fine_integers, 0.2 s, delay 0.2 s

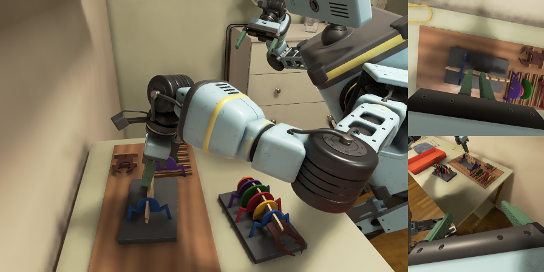R 382 -185 268, 32 73 -60, 94 -31 13, 110. L 582 424 116, 30 6 -95, 25 -97 2, 16. Base. Camera 369 927 519, 15 -86 -49, -98 -17 1
38199,-18550,26806,-19657,-15205,-10894,11000,58182,42426,11571,-30585,-4001,-4784,1586,0,0,0

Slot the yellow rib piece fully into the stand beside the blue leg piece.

38201,-18561,26773,-19657,-15203,-10894,11000,59948,32640,12120,-30375,-4353,-4916,1586,22,6,-1
